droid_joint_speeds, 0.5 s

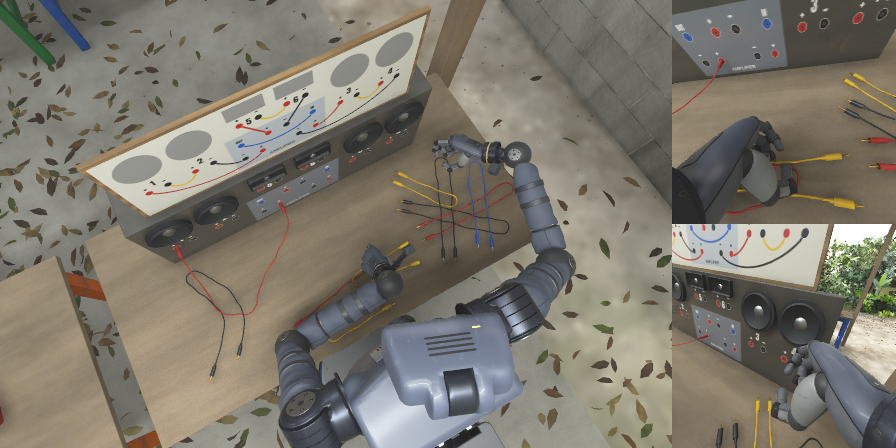R joints 0 50 14 89 101 -62 -25, 509 -405 204, 14 57 -81, 93 21 31, 11, tips 17 29 106, 18 65 108, 6 43 74, -10 40 66, -22 40 59. L joints 28 3 -81 105 -2 -92 113, 346 -144 66, -4 -44 -90, -92 -33 20, 11, tips 17 -28 107, 18 -66 108, 6 -43 74, -10 -40 66, -21 -39 59. Torso joints 806. Base. Camera 171 118 1355, 25 -13 -96, -47 -88 0

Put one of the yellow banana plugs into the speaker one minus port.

[0.00, 0.00, 0.00, 0.00, 0.00, 0.00, 0.00, 0.89, 0.000, 0.000, 0.000, 0.000, 0.000, 0.000, 0.000, 0.000, 0.000, 0.000, 0.000, 0.000, 0.000, 0.000, 0.000, 0.09, -0.11, -0.46, -0.21, -0.20, 0.53, -0.30, 0.89, 0.000, 0.000, 0.000, 0.000, 0.000, 0.000, 0.000, 0.000, 0.000, 0.000, 0.000, 0.000, 0.000, 0.000, 0.000, -0.001, 0.000, 0.000, 0.000]
